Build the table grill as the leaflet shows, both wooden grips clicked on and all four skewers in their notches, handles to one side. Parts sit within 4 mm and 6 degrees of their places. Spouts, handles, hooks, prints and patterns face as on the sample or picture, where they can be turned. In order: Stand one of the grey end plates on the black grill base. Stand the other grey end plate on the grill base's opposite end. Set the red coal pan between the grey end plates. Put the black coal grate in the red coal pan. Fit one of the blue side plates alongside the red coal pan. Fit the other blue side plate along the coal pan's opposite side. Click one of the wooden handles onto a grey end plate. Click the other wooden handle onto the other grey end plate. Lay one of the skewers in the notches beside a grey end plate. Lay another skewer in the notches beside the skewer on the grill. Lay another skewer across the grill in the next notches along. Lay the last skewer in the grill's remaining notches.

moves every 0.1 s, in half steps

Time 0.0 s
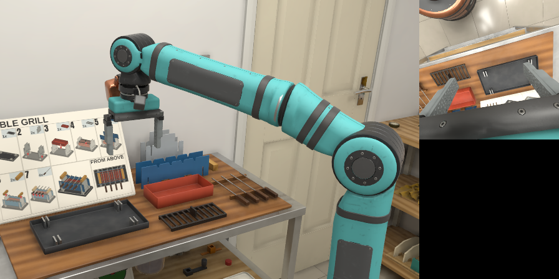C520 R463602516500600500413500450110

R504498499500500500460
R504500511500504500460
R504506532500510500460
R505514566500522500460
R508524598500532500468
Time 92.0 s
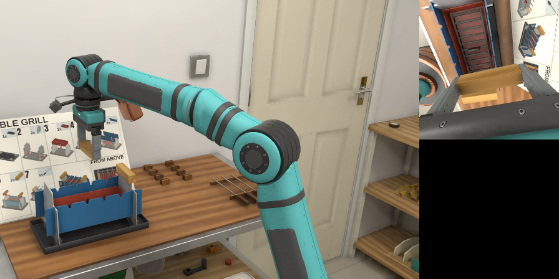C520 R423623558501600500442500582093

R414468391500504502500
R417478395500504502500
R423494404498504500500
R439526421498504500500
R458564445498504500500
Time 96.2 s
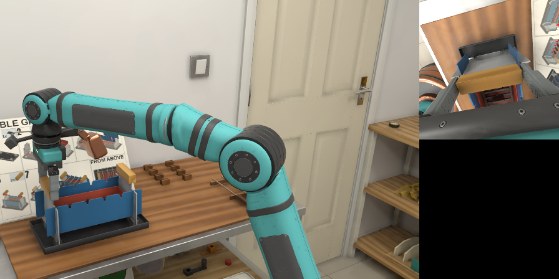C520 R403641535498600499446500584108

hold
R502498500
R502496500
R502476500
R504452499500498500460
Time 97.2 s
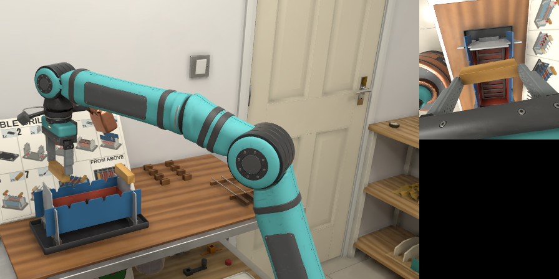C520 R413625539498600499432499573093

R622498565500458498500
R628510566500462498500
R634512566502462500500
R634514564502462500500
R634514564502462500500
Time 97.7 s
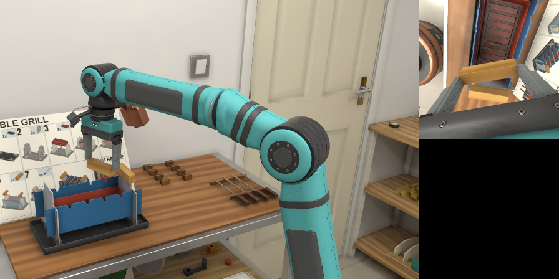C520 R438627552498600498414500552093

R633514562502464500500
R633516562502464500500
R633516562502462500500
R633518562502462498500
R633518562502462498500
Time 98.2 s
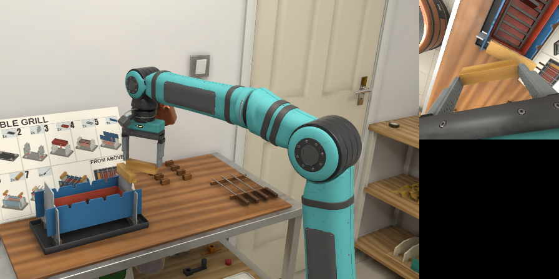C520 R464631565499600498404499527093

R635522560502464498500
R635522560502462498500
R634520558502462500500
R634520558502462500500
R634520558502462500500
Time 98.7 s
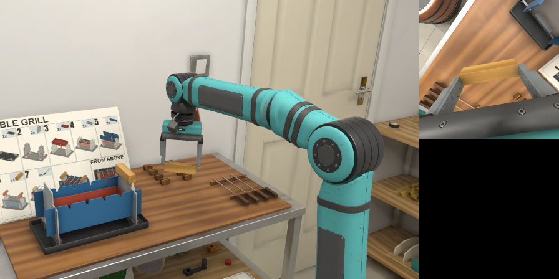C520 R491636577499600499400499501093

R634520558502462500500
R634522558502462500500
R633522558502462500500
R633522558502462498500
R632522557502462498500
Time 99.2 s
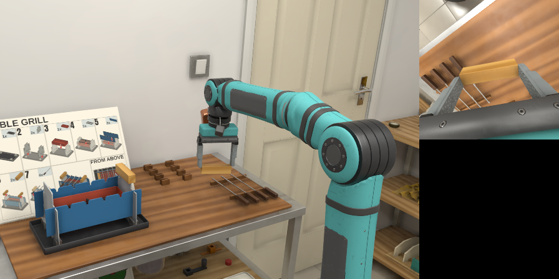C520 R518641589500600499403499474093

R630528555502462500500
R614550548502460500500
R594576540502460500500
R561604526502466500500
R531616514502476500500
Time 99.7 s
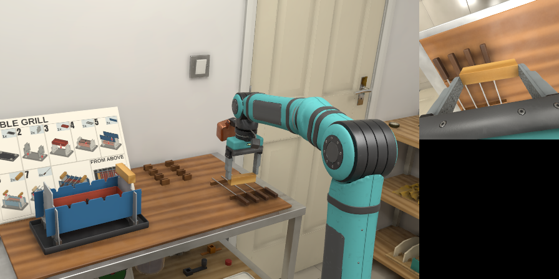C520 R538655598500600500414500450093

R511604502
R502580498
R502548498
R500522498500500500500
hold
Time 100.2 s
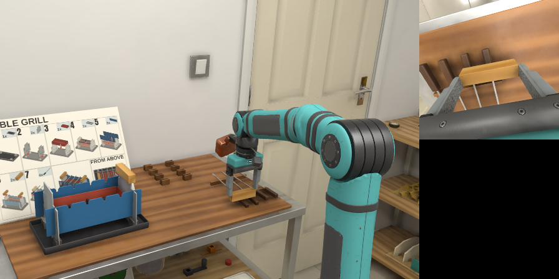C520 R539667598500600501415500447093

hold
R500502500
R500494500
R500486500
R500474498
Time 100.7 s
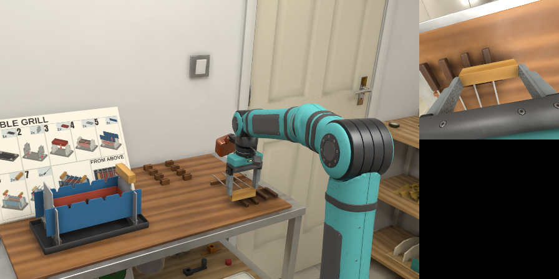C520 R539666599500600500415500447093

R501456496
R499438496500502500500
R486412493500512500500
R469394486500526500500
R437396470500536500500
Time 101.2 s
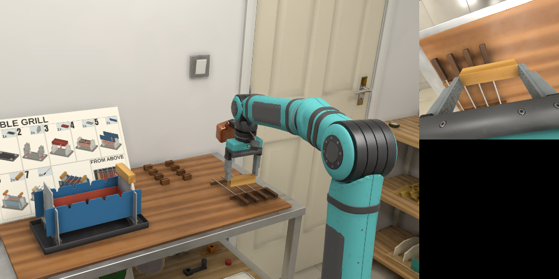C520 R536651597500600500411500454093

R407414456500540500500
R385436446500538500500
R373452440500538500500
R369460439500538500500
R367462440500538502500
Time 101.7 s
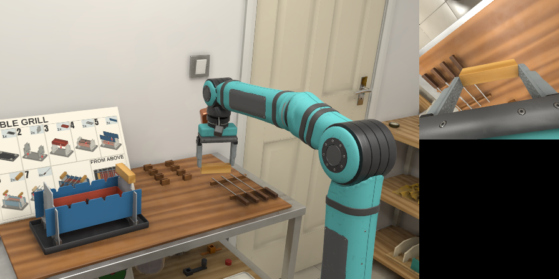C520 R512639587501600500402501480093

R367462440500538502500
R367462440500538502500
R367462438500538500500
R367464438500536500500
R367464438500536500500
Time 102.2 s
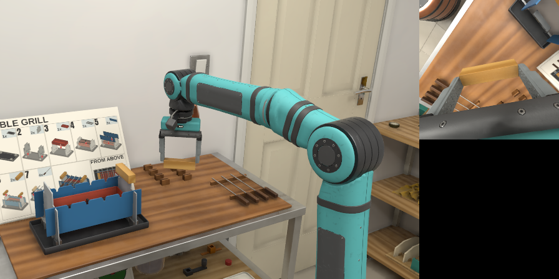C520 R485632575501600501400501506093

R369464437500536502500
R369464437500538502500
R369466437500538502500
R369468437500538500500
R369470437500538500500
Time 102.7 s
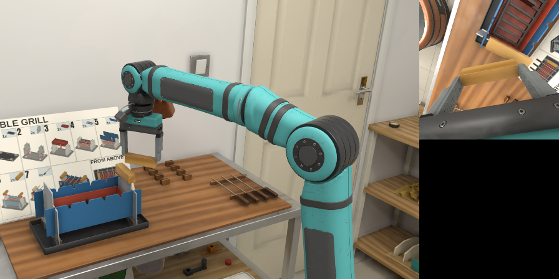C520 R458626563501600502405501532093

R370470435500538500500
R370472433500538500500
R372472432500536500500
R370474433500536502500
R372474432498536502500
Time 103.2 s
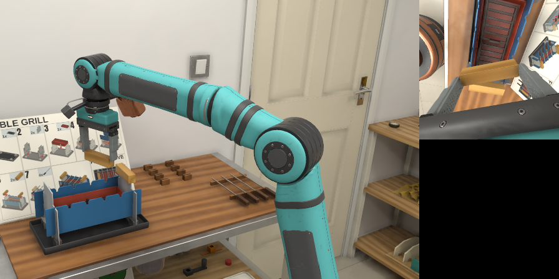C520 R431620550502600502417501556093

R371476431498538502500
R373482430498538500500
R378494433500540500500
R401524445500540500500
R428554460500538500500
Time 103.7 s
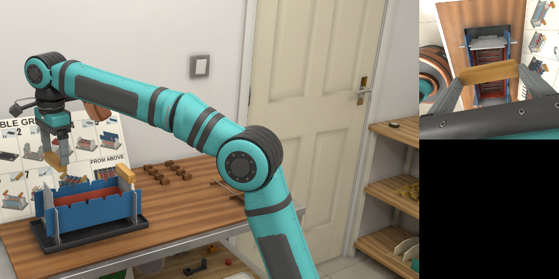C520 R407620537503600502436501577093

R461570477498528500500
R483566489
R497542496500508500500
R502520498
hold
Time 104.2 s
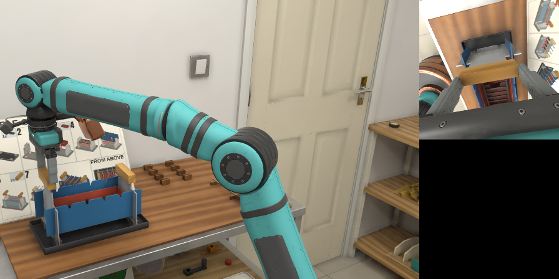C520 R403631535503600501444501583093

hold
hold
R504498499
R504502497
R505512495502498500500
R507520493
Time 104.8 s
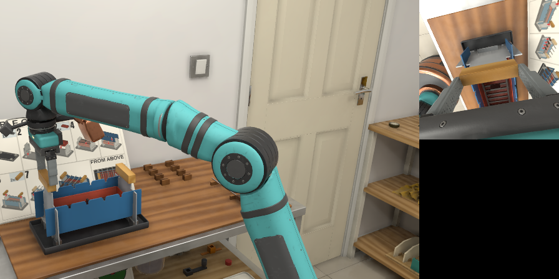C520 R403632535503600501444501583093

R505526495
R505526497
R504524499
R502520500
R504516499
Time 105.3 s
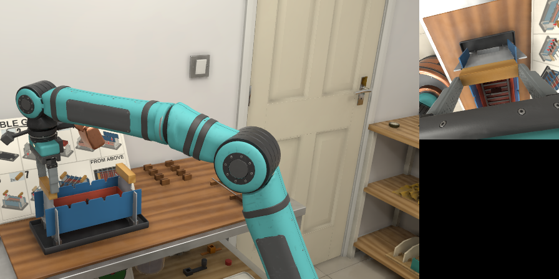C520 R404637534503600502443500582093

R502518500
R502524500
R502524500
R502524498
hold
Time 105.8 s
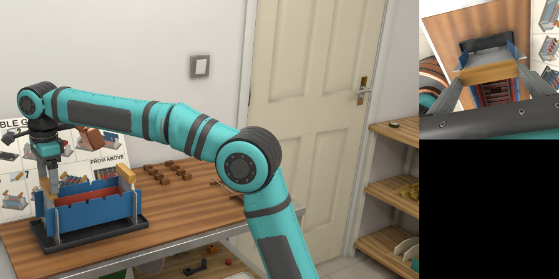C520 R404637535503600503444499583093

R502524498500498498500
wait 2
R502516500
R504508499
R504502499
R504496499
hold
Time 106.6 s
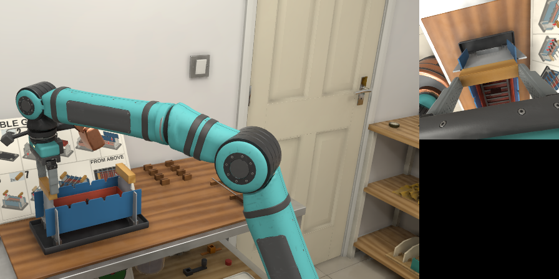C520 R403637534503600503444499583093

R504494499
hold
hold
R504494499498498500515
hold
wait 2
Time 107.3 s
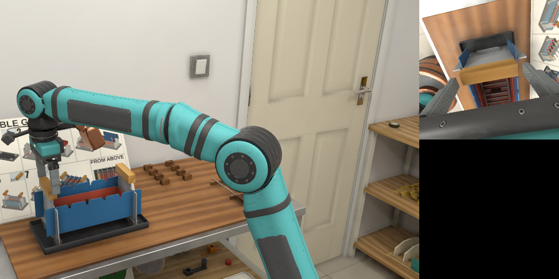C520 R404637535503600502443500582108

R504494497
R504476499500496500500
R508456500500492500500
R522434510500482500500
R543426522500472500500
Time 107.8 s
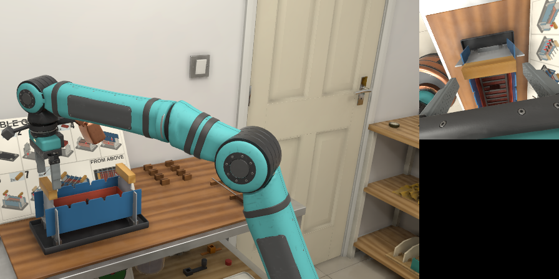C520 R404632535503600502440500580108

R575442538500466500500
R600468551500462500460
R619492561500462500460
R625504564500462502460
R628510566500464500460
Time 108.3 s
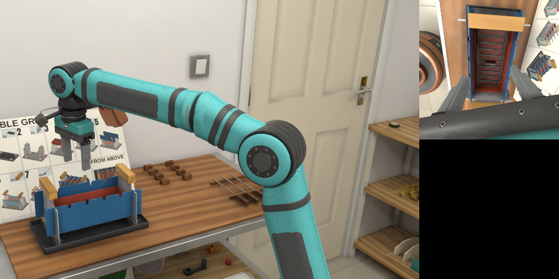C520 R423626545502600502421500562064

R628512566500464500466
R630514565500464500500
R629514563500464500500
R631514563500464500500
R629514561500464500500
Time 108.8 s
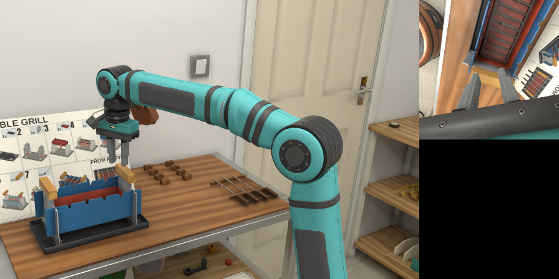C520 R449629558501600502408500540030

R629516561500464500500
R631516561500464500500
R631518561500464500500
R631520559500464500500
R631520559500464500500
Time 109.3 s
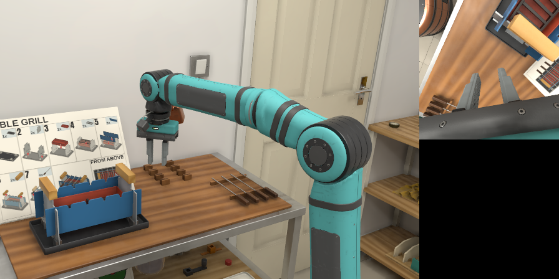C520 R474633570500600501401500515030

R630520557500464500500
R631520559502466500500
R630522557502466500500
R630522557500464500500
R630522557500464498500
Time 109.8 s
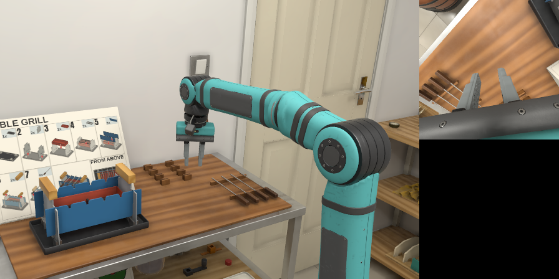C520 R501638582499600501400499490030

R630522557500464498500
R630522557500464498500
R630524557500464500500
R626530556500462500500
R610552547502460498500
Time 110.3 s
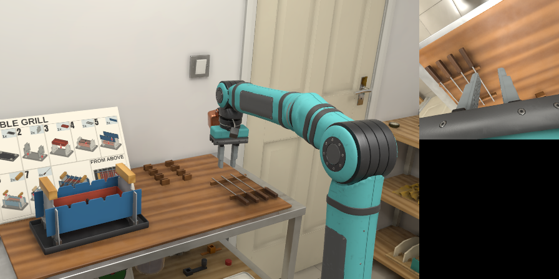C520 R527643594499600500406499465030

R587578537502460498500
R556604523500468498500
R529616512500478498500
R511602502
R502580498
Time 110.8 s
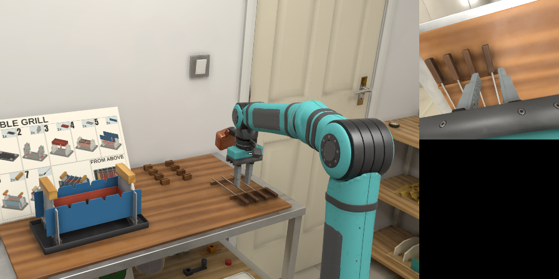C520 R538663599500600499416500446030

R500546498
R500520498
hold
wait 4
R500498498
R497498496
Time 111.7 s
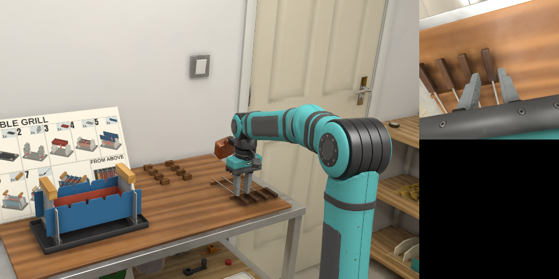C520 R538669599500600500416500446030

hold
hold
hold
hold
R500512498
R500526498
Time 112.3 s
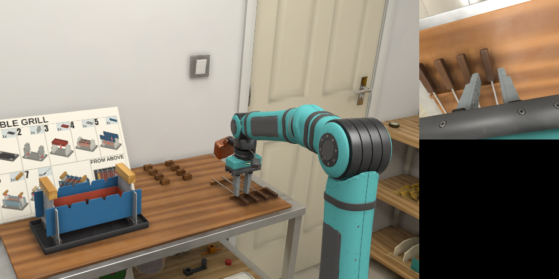C520 R538669599500600500416500446030

R500536498
R500534498
R500524498
hold
hold
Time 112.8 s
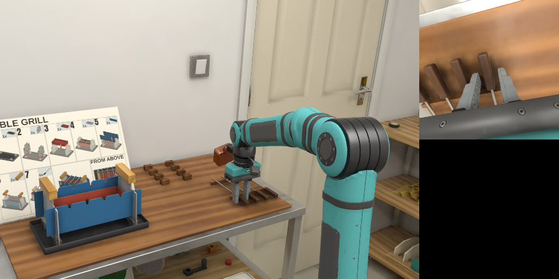C520 R538675599500600500416500446030

hold
hold
R502498498500500502470
hold
hold
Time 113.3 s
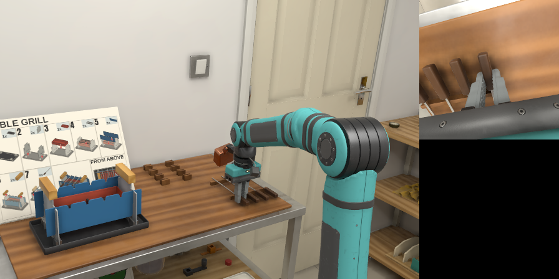C520 R538675599500600500416499446013

hold
R500486498
R497464496
R485436489
R468412476
R442406457
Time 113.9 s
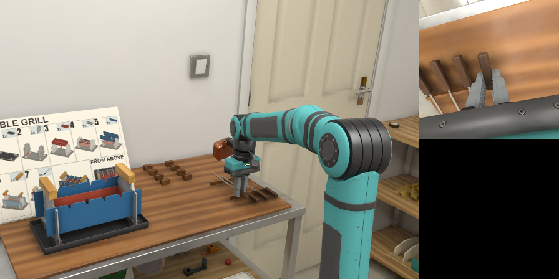C520 R536668598499600500416499446013

R418416439
R399434427
R392444420500500500500
R389448417
R387450417
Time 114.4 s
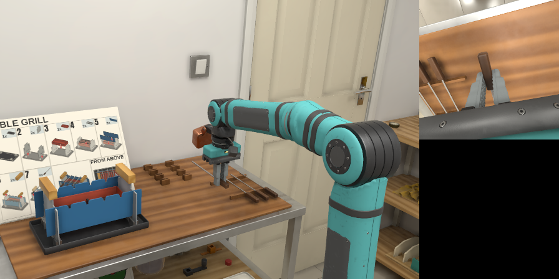C520 R517654584500600500416500446013

R387450417
R387450417
R387450417
R387452417
R385452417
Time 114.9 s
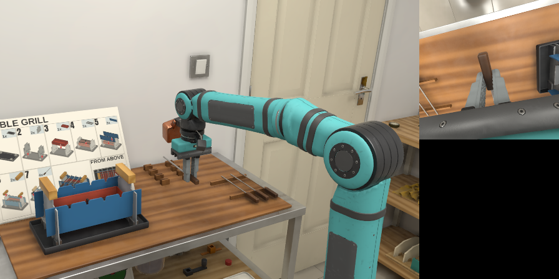C520 R494644568500600500416501446013

R385454416
R385454417
R385456416
R385458417
R383462418
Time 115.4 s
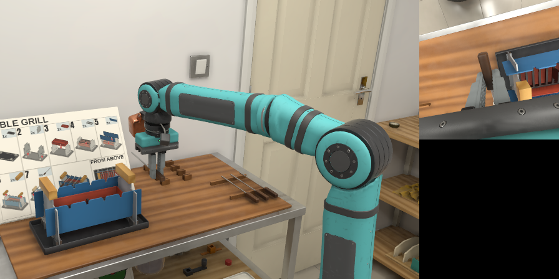C520 R471635552500600501416501446013

R383464418
R383464418
R383464416
R383466418
R385470417
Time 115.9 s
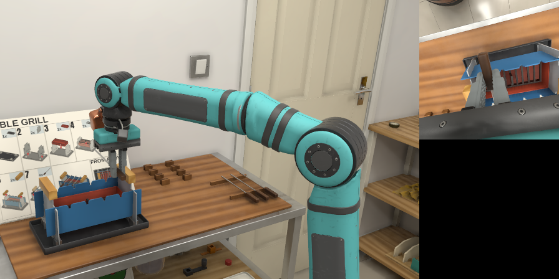C520 R447628535500600500416501446013

R385474417500498502500
R394492424
R411520435
R437560454498500500500
R464594475
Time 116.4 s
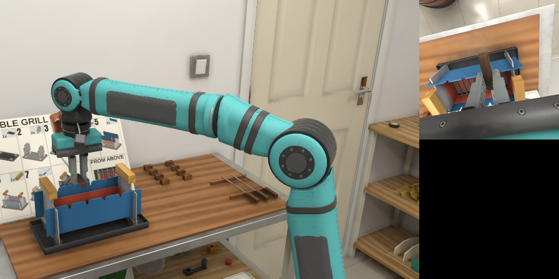C520 R426629521500600501416501445013

R485606489
R497592496
R502562498
R504532499
hold
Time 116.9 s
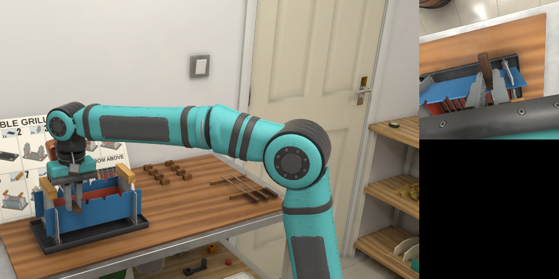C520 R424646520500600500416500446013

R504502499
hold
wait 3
R504496501
hold
hold
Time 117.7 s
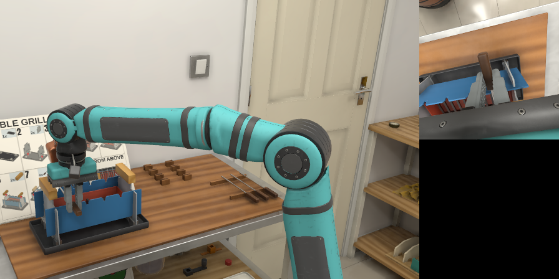C520 R424647520500600500416500446013

hold
hold
R502508500
R502520500500498500500
R502530500
R502528500
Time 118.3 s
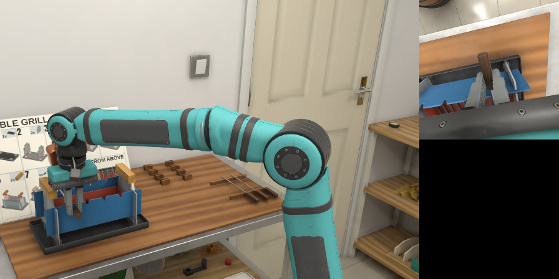C520 R424649520500600500417500445013

R502518498
hold
hold
R502498500
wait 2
R502498500500500502515
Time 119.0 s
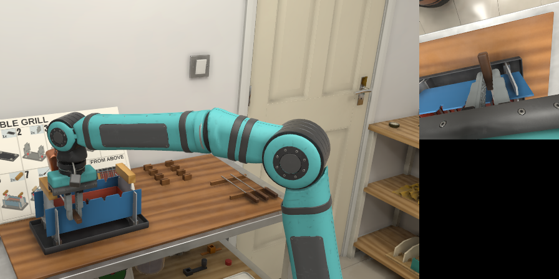C520 R424652520500600500417500445013

hold
hold
R504496499500500500500
R504484499
R504464499
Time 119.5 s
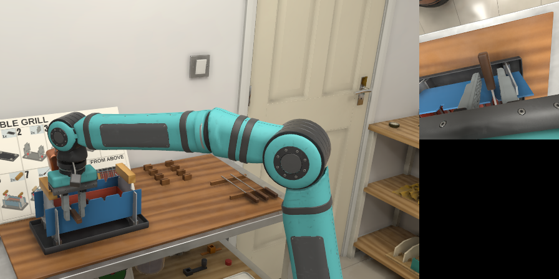C520 R424652520500600500417500445028

R509438504
R523418514
R547420529
R576442550
R600472567500500500503
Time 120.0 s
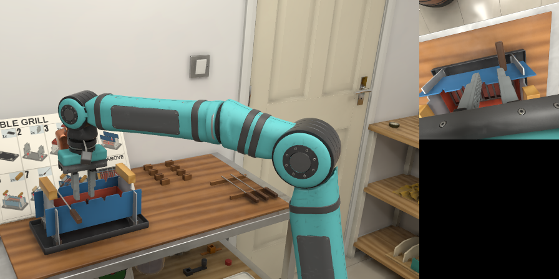C520 R431639525500600500417500445028

R614496577
R620508579
R621514581
R621514583
R621514583502502500500
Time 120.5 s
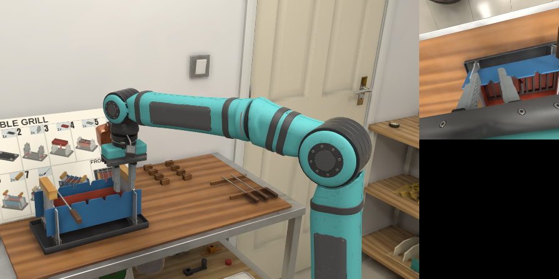C520 R455641542499600500417499445031

R623514583
R623514581
R623514581
R623514583
R621514583
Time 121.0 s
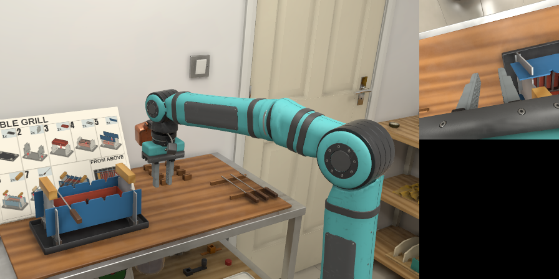C520 R479644558499600500416499446031

R621516583
R621516583
R623514583
R623514583
R621514583
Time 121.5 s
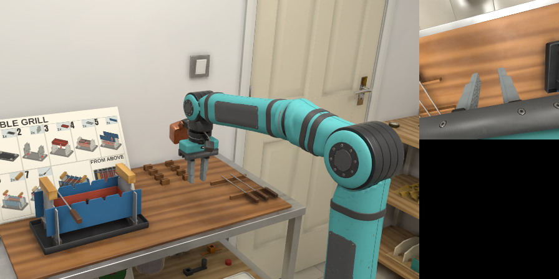C520 R504647575499600500416499446031

R621514583
R621514583
R621514583
R621514583
R621518581
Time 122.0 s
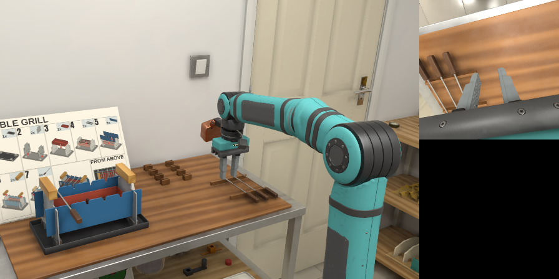C520 R528651592499600500416499446031

R619524580
R605544572
R581568557
R555584538
R528580519
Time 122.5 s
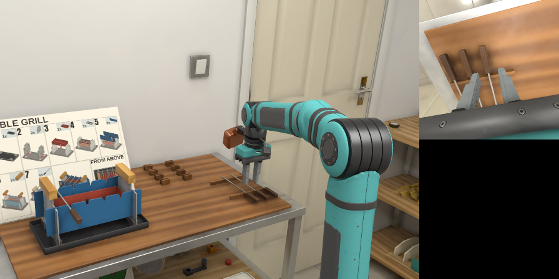C520 R546662604499600500416499446031

R511560506
hold
hold
R500502500500502500500
hold
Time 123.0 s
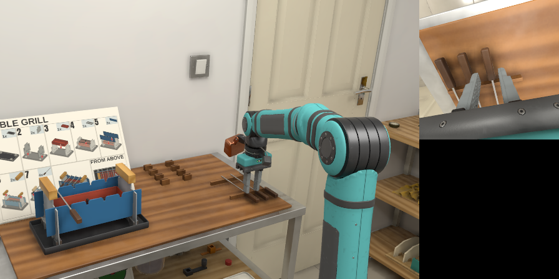C520 R547668605500600500416500446031

hold
R500512498
R497526496
R497536496500502498500
R498538498
